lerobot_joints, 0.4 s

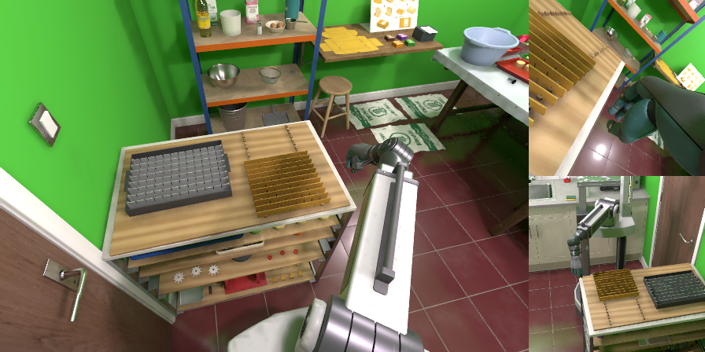R joints 35 87 15 29 -57 -47, 580 -259 984, 7 1 -100, 100 6 7, 7, tips 15 36 122, 24 58 122, 7 59 122, -9 32 79, -18 32 70. Torso joints 698. Base. Head -10 50. Camera 29 156 1673, 63 -11 -77, -17 -99 0
{"j1.pos": 34.6, "j2.pos": 87.4, "j3.pos": 15.1, "j4.pos": 29.0, "j5.pos": -56.6, "j6.pos": -47.4, "grip.pos": 8, "thumb_x.pos": 14.7, "thumb_y.pos": 36.5, "thumb_z.pos": 121.9, "index_x.pos": 23.7, "index_y.pos": 58.5, "index_z.pos": 121.6, "middle_x.pos": 6.6, "middle_y.pos": 58.8, "middle_z.pos": 122.4, "ring_x.pos": -8.6, "ring_y.pos": 31.7, "ring_z.pos": 78.6, "little_x.pos": -18.0, "little_y.pos": 32.4, "little_z.pos": 70.1, "t1.pos": 698.0, "forward.pos": 0.0, "left.pos": 0.0, "turn_left.pos": 0.0, "pan.pos": -9.8, "tilt.pos": 50.3}

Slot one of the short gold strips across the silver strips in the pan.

{"j1.pos": 34.6, "j2.pos": 87.4, "j3.pos": 15.1, "j4.pos": 29.0, "j5.pos": -56.6, "j6.pos": -47.4, "grip.pos": 8, "thumb_x.pos": 14.9, "thumb_y.pos": 36.9, "thumb_z.pos": 121.9, "index_x.pos": 23.7, "index_y.pos": 58.6, "index_z.pos": 121.6, "middle_x.pos": 6.6, "middle_y.pos": 58.5, "middle_z.pos": 122.3, "ring_x.pos": -9.2, "ring_y.pos": 31.5, "ring_z.pos": 77.5, "little_x.pos": -17.6, "little_y.pos": 31.9, "little_z.pos": 70.0, "t1.pos": 698.0, "forward.pos": -37.7, "left.pos": 92.7, "turn_left.pos": -0.1, "pan.pos": -9.7, "tilt.pos": 50.3}
